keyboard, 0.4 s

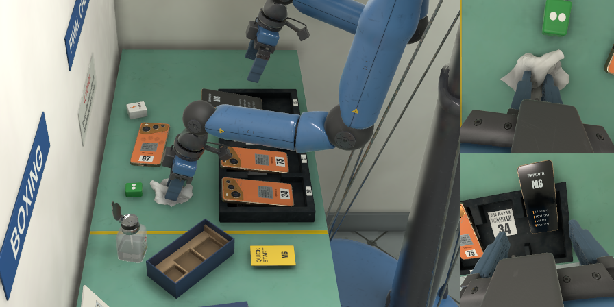R 73 1006 1555, -29 96 -1, -3 0 100, 94. L -117 1149 1239, -30 95 0, -1 0 100, 20. Base. Camera 1965, 1 64 77, 100 -2 0

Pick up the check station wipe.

L> a1 r18 x13
